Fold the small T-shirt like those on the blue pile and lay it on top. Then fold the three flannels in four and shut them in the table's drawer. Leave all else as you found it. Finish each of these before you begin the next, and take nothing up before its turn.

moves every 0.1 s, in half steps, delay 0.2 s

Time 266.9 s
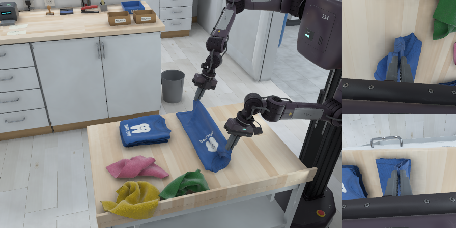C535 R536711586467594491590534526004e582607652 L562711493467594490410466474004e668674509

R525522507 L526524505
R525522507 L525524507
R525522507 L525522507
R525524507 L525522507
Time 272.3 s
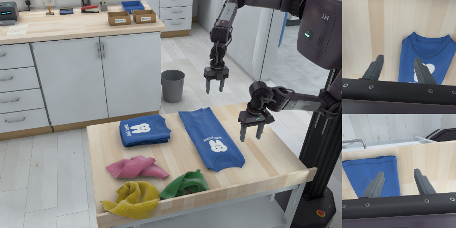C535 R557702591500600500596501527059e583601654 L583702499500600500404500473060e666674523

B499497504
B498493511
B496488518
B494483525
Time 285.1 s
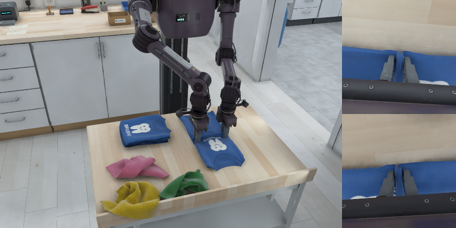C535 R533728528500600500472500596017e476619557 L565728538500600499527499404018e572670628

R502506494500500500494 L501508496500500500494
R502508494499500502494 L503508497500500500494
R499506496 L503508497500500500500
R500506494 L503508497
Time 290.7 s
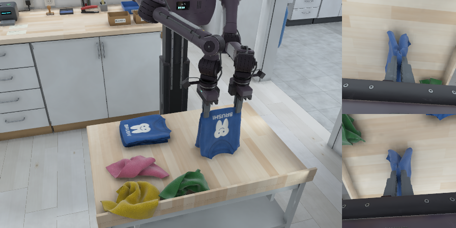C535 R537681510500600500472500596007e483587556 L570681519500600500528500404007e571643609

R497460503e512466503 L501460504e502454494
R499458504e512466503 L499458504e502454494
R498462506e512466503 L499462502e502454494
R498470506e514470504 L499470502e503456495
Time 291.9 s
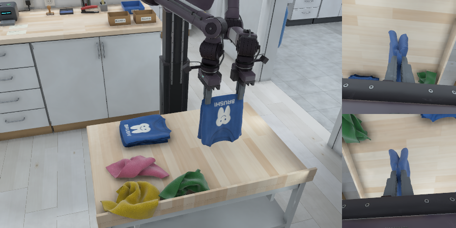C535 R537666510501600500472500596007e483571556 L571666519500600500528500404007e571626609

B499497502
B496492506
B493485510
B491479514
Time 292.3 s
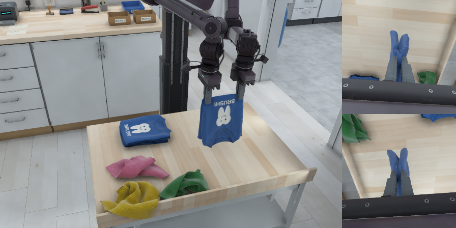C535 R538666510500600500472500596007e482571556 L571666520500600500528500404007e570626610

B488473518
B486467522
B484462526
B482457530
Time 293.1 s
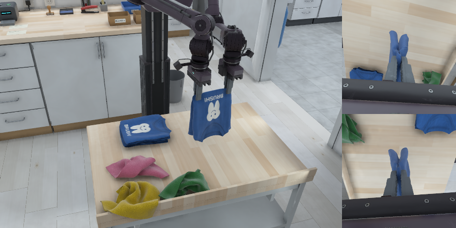C535 R528666517500600500460500592007e467571555 L559666531500600500540500408007e548626620

B475439542
B475437543
B474435544
B473435545
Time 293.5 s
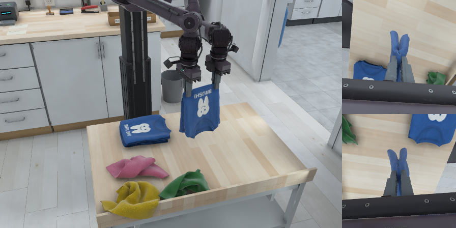C535 R516666524500600500448500585007e449571553 L545666542500600500552500415007e518626629

L497498501 B473434545
B474434545
B474435544
B474437543
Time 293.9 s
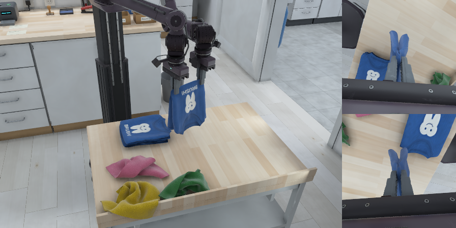C535 R505666528501600500438500578007e437571549 L532666549500600500562500422007e498626632

B475439542
B477441540
B477444538
B478448536
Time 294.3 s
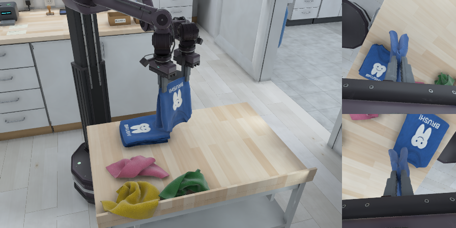C535 R491666531501600500427500568007e419571541 L514666556500600500573500432007e466626633

B480453533
B482457530
B484461527
B486467523
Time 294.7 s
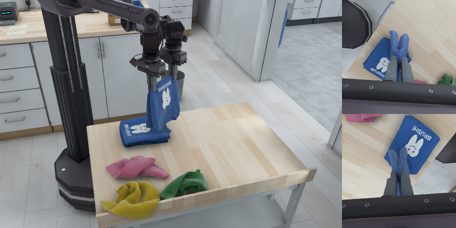C535 R481666532501600500420501560007e409571535 L501666559500600500580500440007e446626631

B488473519
B491478515
B493484511
B496490507
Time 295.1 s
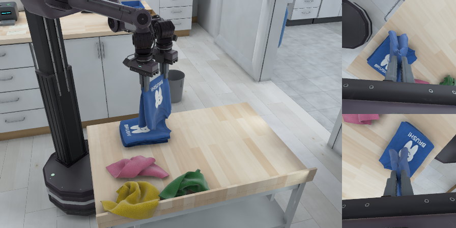C535 R474666531501600500416500555007e403571531 L493666560500600501584500446007e435626629

hold
B500496504
B501491509
B501484516
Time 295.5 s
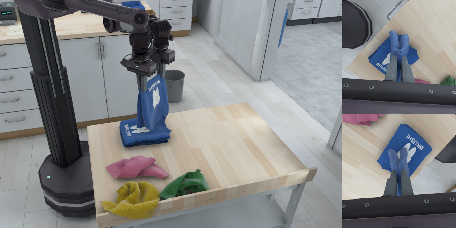C535 R473666531501600500415501553007e402571530 L491666561500600501585500447007e432626628

B502477523
R490498495 B503470529
B504464535
B505459541
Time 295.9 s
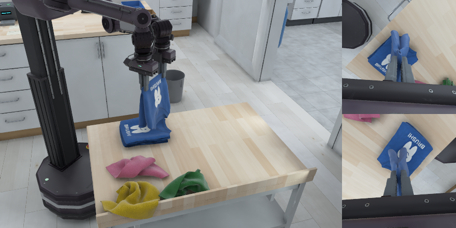C535 R475666532500600500412500548007e404571524 L492666562500600500588500452007e427626625

B506454546
B507449550
B508446554
B508443558
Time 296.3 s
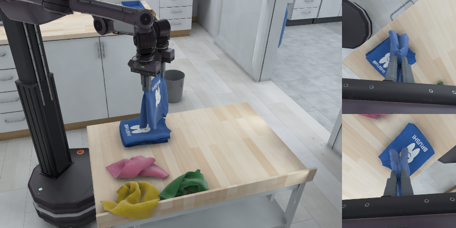C535 R478666531501600500407500536007e410571513 L491666563500600500593500464007e419626616

B508440560
B509438561
B510437562
B510437563
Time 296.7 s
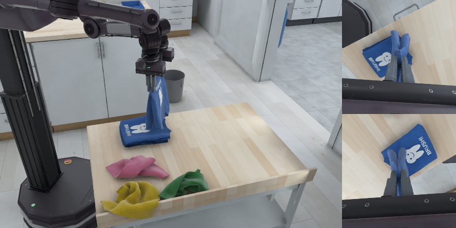C535 R483666530500600500402500522007e417571504 L490666564500600500598500479007e412626607

B509437563
B509439562
B509440560
B508443558
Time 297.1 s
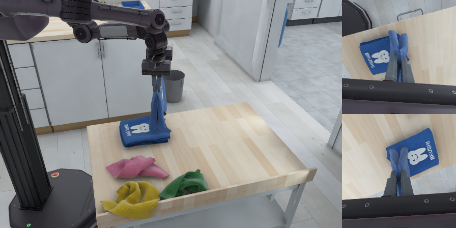C535 R489666530500600500400500500007e432572490 L489666565500600500600500500007e403626589

B507446554
B507450550
B506454546
B505459541
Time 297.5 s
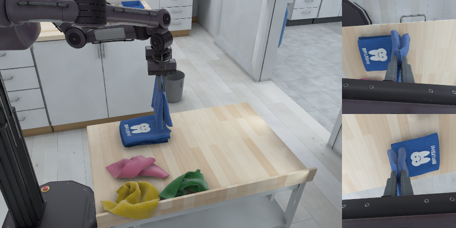C535 R494666532500600501401500483007e444571482 L488666566500600500598500517007e399626575

B504465535
B503471529
B502477523
B502484516
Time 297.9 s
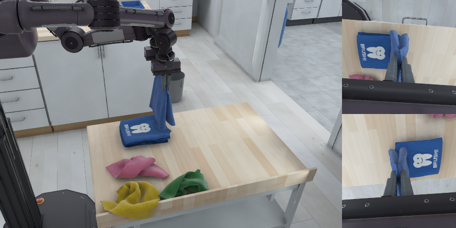C535 R497666533500600501404500472007e451571479 L487666566500600500596500528007e398626567

B501491509
hold
hold
hold
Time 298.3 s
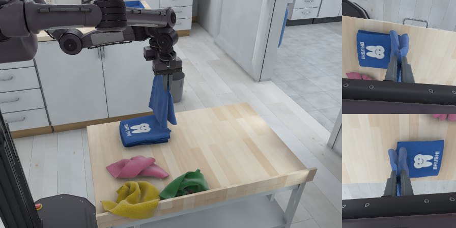C535 R498666534500600501406500467007e455571477 L487666566500600500594500533007e397626562

hold
hold
hold
hold
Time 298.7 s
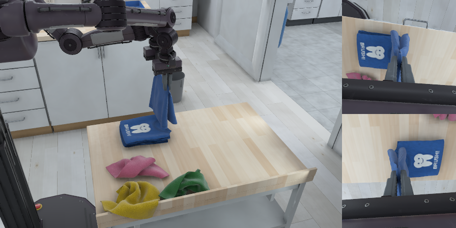C535 R498666534500600501406501467007e455571477 L487666567500600500594500533007e397626562

hold
hold
hold
hold
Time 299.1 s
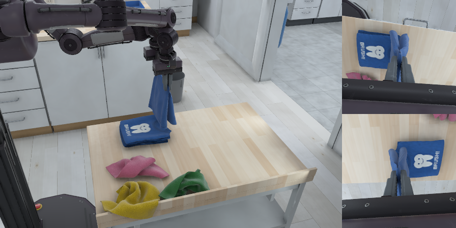C535 R498666534500600501406500467007e455571477 L487666567500600500594500533007e397626562

hold
hold
hold
hold
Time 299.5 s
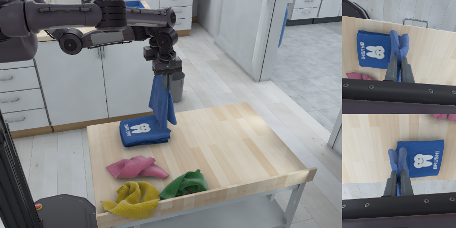C535 R498666534500600501406500467007e455571477 L487666567500600500594500533007e397626562

R501498498 L501498498
R506498496501502498500 L507498498
R511498493 L516496497501502498500
R517496493501502498500 L523496495501504496500
R521496492501502498500 L526496492
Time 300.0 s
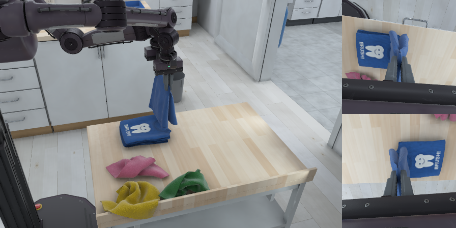C535 R500666534501600501405501468007e455571477 L488666566500600500594500533007e398625563

R521496492501502496500 L528496492501502496500
R520498490499502496500 L527496494499502496500
R518498489499502496500 L523496495499502496500
R511498493501502496500 L516496497502502494500
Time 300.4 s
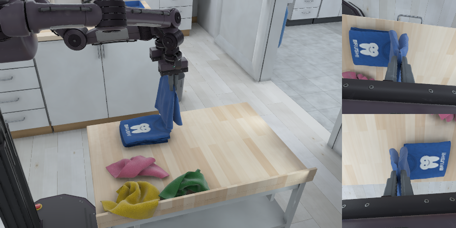C535 R505665532503600501405503470007e455572479 L495665565502600501595498530007e402621563

R506498496 L509498497
R499500496501500496500 L501500498501500496500
R492500498 L494500498501500496500
R489504496501500496500 L490506499501500496500
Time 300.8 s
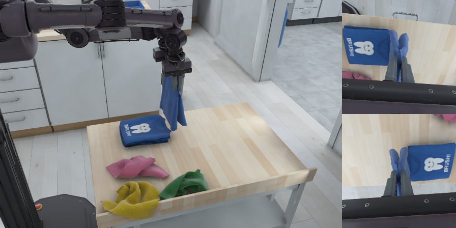C535 R509665531505600501404505471007e454573480 L499665564505600502596495529007e405619563

R485510493 L489508496499500496500
R482514492501500496500 L485514495499500496500
R481514494501500496500 L482516496501500496500
R479518493501500496500 L478518495501500496500
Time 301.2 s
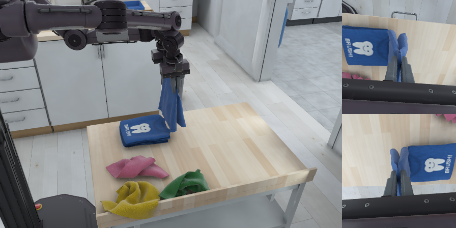C535 R507668531508600502405508471007e456573474 L497668564508600502595492529007e402622563

R475520492501500496500 L477520494501500496500
R473522493501500496500 L475522494501500496500
R473524493501500496500 L473524493501500496500
R471526491501500496500 L471526491501500496500
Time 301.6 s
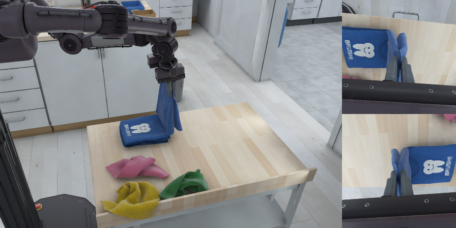C535 R502672529511599503405511472007e457575469 L492673562511599503595489529007e396627563

R471528491501500496500 L471528493501500496500
R471528491501498496500 L471528493501500496500
R469528492501498496500 L469530492501500496500
R470528490501500496500 L469530492501500496500
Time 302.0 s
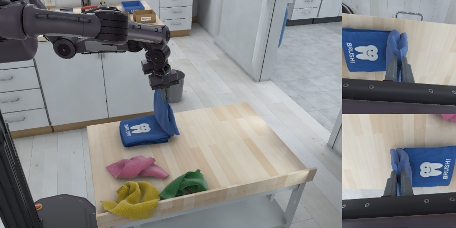C535 R497678528513599504405513472007e458577465 L487678561513599504595486528007e391631564

R470530490502500494500 L469530492501500496500
R470530490 L469528492501498496500
R469528492501500496500 L471528491499498496500
R471526491501500496500e499510497 L471528493499500496500
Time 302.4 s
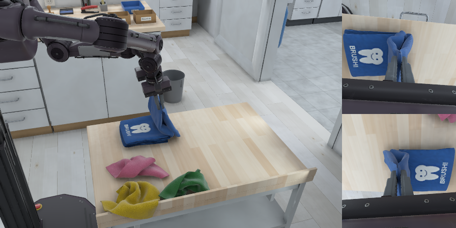C535 R490686526516599505406517472007e458581460 L480686559516599505594483528007e381636565

R471526491501500496500 L471526493501502496500
R475522494501500496500 L473524493501500496500
R475522494501500496500 L475522492501500496500
R475522492501500496500 L475522494501500496500
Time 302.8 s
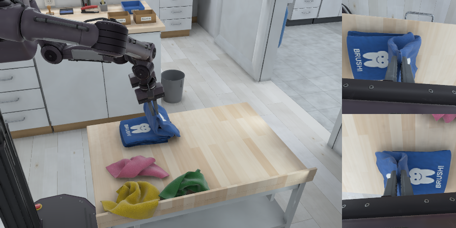C535 R485692524519598506406520472007e457583458 L475692557519598505594480528007e374639566

R475522492501500496500 L477520494501500496500
R475520492502500494500 L473522491501500496500
R473522491 L473522493501500496500
R471524493501498496500 L471524493501500496500
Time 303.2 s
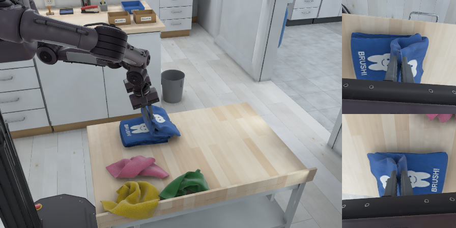C535 R480696523521598507406522472007e457586457 L470696556521598506593478528007e370640568

R471524493502498494500 L473524493502500494500
R469524492 L471524491
R471524491499500496500 L471524493501500496500
R471524491500500494500 L471526493500500494500
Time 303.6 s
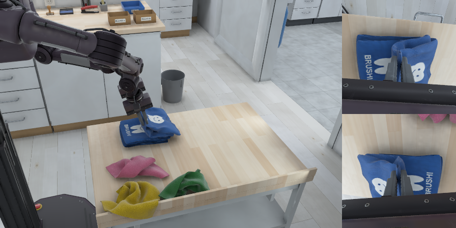C535 R473702521524597508407526472007e456590455 L464702554524597507593474528007e363641572

R469524492502500494500 L471524493
R471522493e496512499 L470522490501500496500
R471524491501500496500e496512505 L473522491502500494500
R475522492502500494500 L473524493501500496500
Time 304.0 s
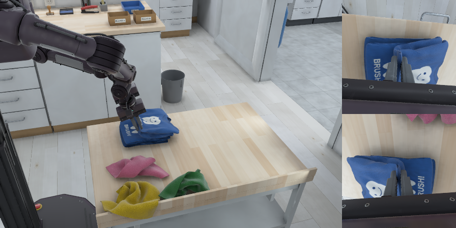C535 R467708519528596508408529472007e455593454 L458708552528596508592471528007e357642575

R475520492 L475520492501500496500
R477518493501500496500 L477518493501500496500
R477518494 L477516493501500496500
R479514493501500496500 L478516495
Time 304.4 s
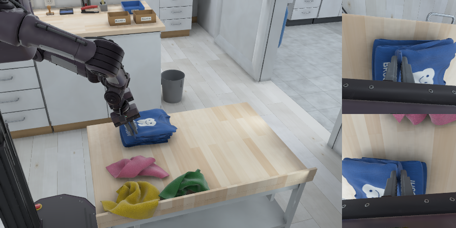C535 R463713517530595509409532473007e454596454 L453713550530595509591468527007e354641578

R481512494 L481514494501500498500
R485512495 L484512497
R489510496501500498500 L487510496501500498500
R490506497 L490506499
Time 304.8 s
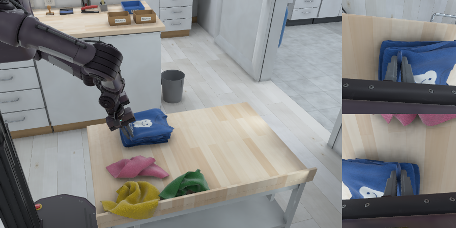C535 R459716516532594510410533473007e453599454 L449716549532594509590467527007e352641580

R490504497 L492504499
R492504498 L494504498500500500500
hold
hold
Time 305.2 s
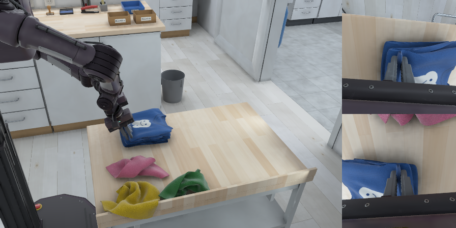C535 R458717516533594510410535474007e452599454 L448717549533594510590465527007e351641581

R498498499500500500500 L498498499500500500500
hold
hold
hold
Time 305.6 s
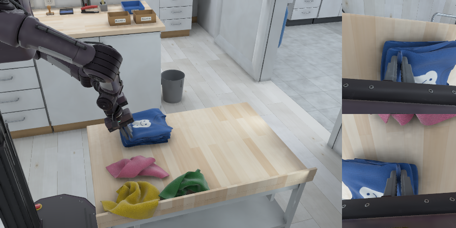C535 R458716516534594510410535474007e452599454 L448716549534594510589465527007e351641582

R498498499500500500500 L498498499500500500500
hold
hold
hold
R498500499500500500525 L498500499500500500525
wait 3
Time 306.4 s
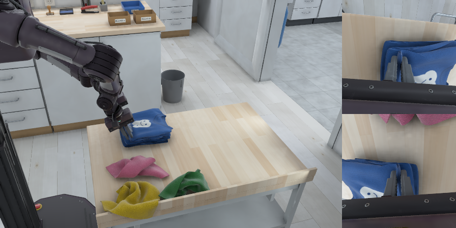C535 R459716516534593510410535474007e452599454 L448716549534593510589464527007e351641582

hold
hold
hold
hold
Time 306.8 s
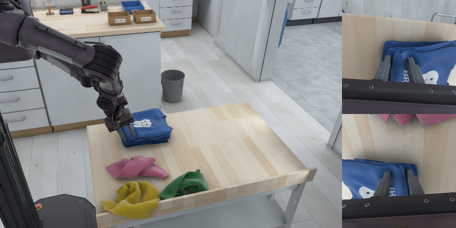C535 R458716516534594510410535474032e452599454 L448716549534594510589465527032e351641582

hold
hold
R498498499499498502500
R500498500
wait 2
R496500501
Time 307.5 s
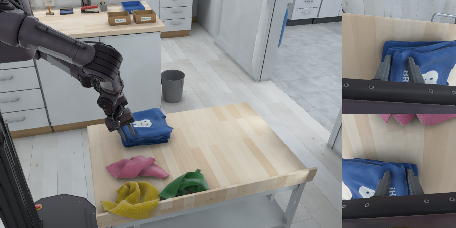C535 R459716516533594510410534473032e452599454 L448716549534594510589465527032e351641582

R492498499 L494498500499500502500
R489496496497500501500 L488494498501500504500
R487486494 L484484497501500504500
R485478495499500504500 L484476497499500504500
